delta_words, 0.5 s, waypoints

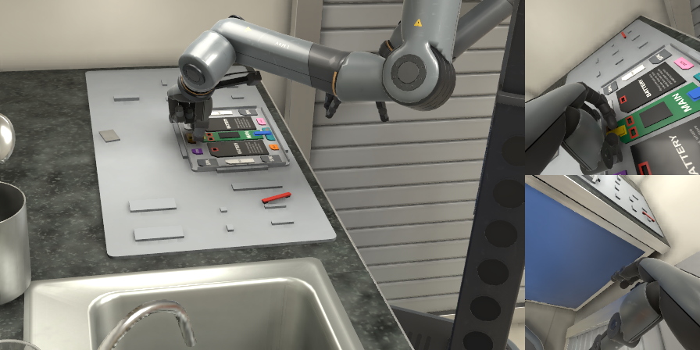R 244 779 1734, 0 100 0, -99 0 16, 96, tips 17 -13 122, 29 106 123, 6 107 125, -18 107 121. L -92 712 1451, -1 100 3, 37 4 -93, 0, tips 17 -34 108, 25 -54 110, 6 -45 64, -13 -42 57. Camera 1546, 2 48 88, 100 -5 0

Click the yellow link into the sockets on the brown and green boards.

R right 0t500500500i500500500m500500500r500500500 L left 1 down 2 open 1t501496497i500505497m500500500r500500500
